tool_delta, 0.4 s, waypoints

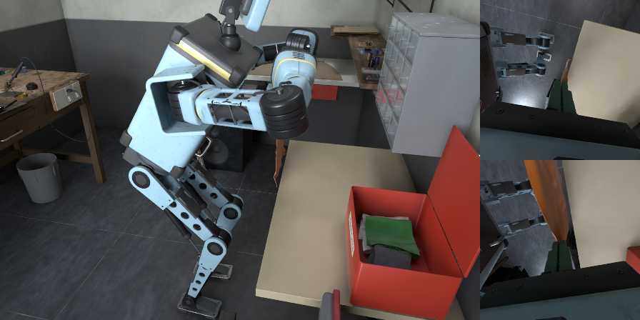R 122 451 1041, -14 99 4, 96 14 -22, 2. L 170 450 1257, -15 99 -6, 97 13 -22, 2. Base. Camera 672, 0 49 87, 100 0 0

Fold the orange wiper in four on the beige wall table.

R500534556494501500498 L506533555494501500498 B500500500
